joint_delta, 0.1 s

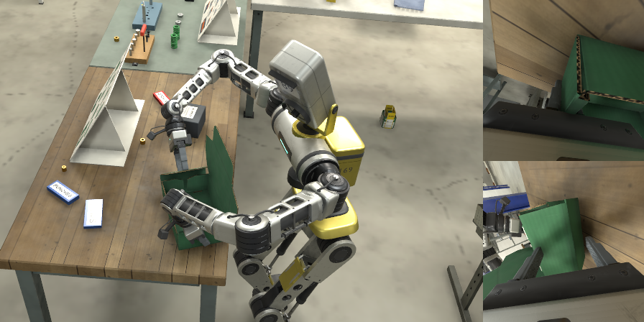R joints 97 66 -108 110 -42 52 18, 399 -149 946, -4 78 -63, 2 -63 -78, 83. L joints 96 29 -109 90 -61 88 58, 381 117 883, -46 -2 -89, 3 -100 0, 9. Torso joints 369. Base. Camera 671 1251 2199, -25 -72 -65, -96 26 7

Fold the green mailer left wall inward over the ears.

R582424460539370492682478 L496497501492506504497498 B500500500
